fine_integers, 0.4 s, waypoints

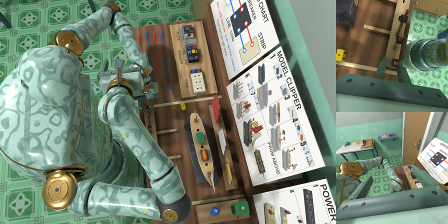R 289 96 492, 11 91 -40, 99 -7 12, 110. L 317 116 57, 0 -45 -89, -100 0 0, 28. Base. Camera 372 -375 1225, 2 37 -93, 99 -14 -3
28885,9599,49199,-15351,-15494,-11253,11000,31669,11636,5687,19572,-19600,4688,2778,0,0,0

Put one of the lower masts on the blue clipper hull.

28847,9627,49212,-15343,-15501,-11261,11000,31562,11181,5115,19583,-19592,4716,0,6,-18,2
